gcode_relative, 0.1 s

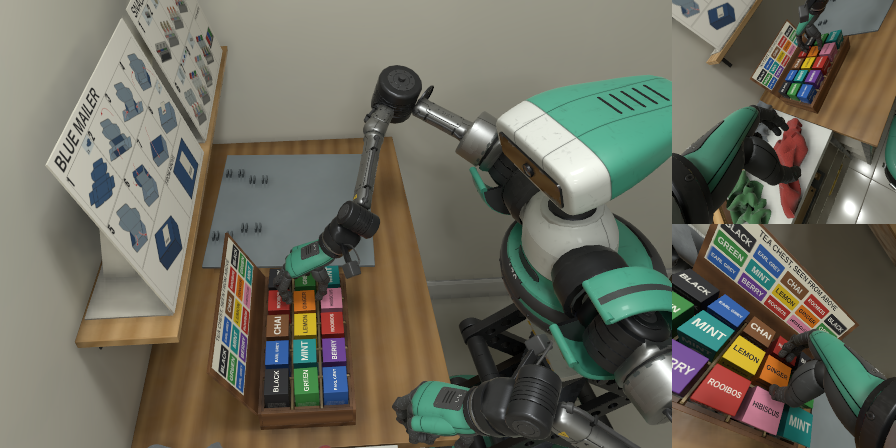R 532 -93 116, 2 -2 -100, 100 -9 2, 46, tips 15 17 124, 24 78 125, 6 79 125, -10 42 56, -22 42 51. L 376 297 243, 0 0 -100, -77 64 0, 60, tips 15 -9 125, 24 -84 126, 6 -84 125, -10 -40 66, -21 -39 59. Base. Camera 571 683 1026, -10 -73 -68, -99 14 -1

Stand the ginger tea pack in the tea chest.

T1 G91 G1 X0.0 Y0.0 Z0.0 A0.0 B0.0 C0.0 S47.6
T1 M100 (index) 0.0 -1.4 0.0
T2 G91 G1 X0.0 Y0.0 Z0.0 A0.0 B0.0 C0.0 S60.0
